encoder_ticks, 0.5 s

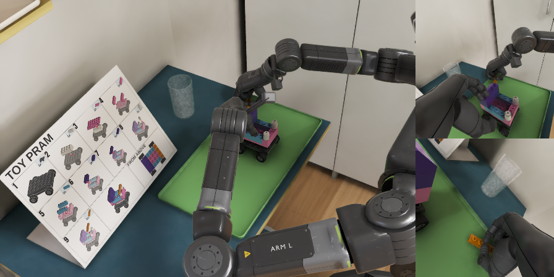R joints 53 38 -47 92 48 -65 16, 584 -188 6, 5 2 -100, 92 39 5, 0, tips 17 38 106, 19 54 107, 7 44 65, -10 42 58, -21 41 53. L joints 74 39 -66 111 74 -55 42, 462 0 148, -16 -45 -88, -82 55 -13, 44, tips 15 -17 125, 23 -76 125, 6 -76 126, -10 -40 66, -21 -39 60. Torso joints 265. Base. Camera -26 767 1034, 44 -54 -71, -82 -57 -8
2646,2482,1510,3094,2589,1310,2233,0,17,38,106,19,54,107,7,44,65,-10,42,58,-21,41,53,2889,2495,1300,3312,2894,1425,2524,44,15,-17,125,23,-76,125,6,-76,126,-10,-40,66,-21,-39,60,265,0,0,2048

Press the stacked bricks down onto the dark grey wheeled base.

2646,2482,1510,3093,2589,1310,2232,0,18,40,105,19,51,105,7,45,65,-10,42,58,-21,41,52,2775,2543,1320,3371,2718,1473,2789,44,15,-17,125,23,-76,125,6,-76,126,-10,-40,66,-21,-39,60,265,0,0,2048
